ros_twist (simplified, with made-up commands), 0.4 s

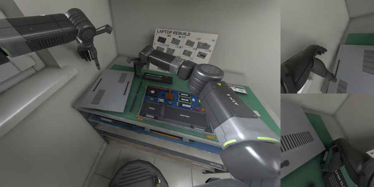R 720 -123 24, 0 0 -100, 98 20 0, 43, tips 15 7 124, 15 87 126, 6 44 64, -10 42 57, -22 41 51. L 657 133 172, 0 0 -100, -91 -42 0, 96, tips 15 12 123, 21 -106 124, 4 -106 125, -13 -107 122, -28 -104 102. Base. Head -11 41. Camera 136 -17 458, 65 -15 -75, -20 -98 2

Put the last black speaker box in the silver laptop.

right_twist: {linear: {x: 0.001, y: 0.000, z: 0.034}, angular: {x: 0.00, y: 0.00, z: 0.00}}
right_gripper: {position: 0.028}
right_thumb: {thumb_x: 0.000, thumb_y: 0.000, thumb_z: 0.000}
right_index: {index_x: 0.000, index_y: 0.000, index_z: 0.000}
right_middle: {middle_x: 0.000, middle_y: 0.000, middle_z: 0.000}
right_ring: {ring_x: 0.000, ring_y: 0.000, ring_z: 0.000}
right_little: {little_x: 0.000, little_y: 0.000, little_z: 0.000}
left_twist: {linear: {x: 0.000, y: 0.000, z: 0.000}, angular: {x: 0.00, y: 0.00, z: 0.00}}
left_gripper: {position: 0.096}
left_thumb: {thumb_x: 0.000, thumb_y: 0.000, thumb_z: 0.000}
left_index: {index_x: 0.000, index_y: 0.000, index_z: 0.000}
left_middle: {middle_x: 0.000, middle_y: 0.000, middle_z: 0.000}
left_ring: {ring_x: 0.000, ring_y: 0.000, ring_z: 0.000}
left_little: {little_x: 0.000, little_y: 0.000, little_z: 0.000}
cmd_vel: {linear: {x: 0.000, y: 0.000}, angular: {z: 0.000}}
head: {pan: 0.00, tilt: 0.00}
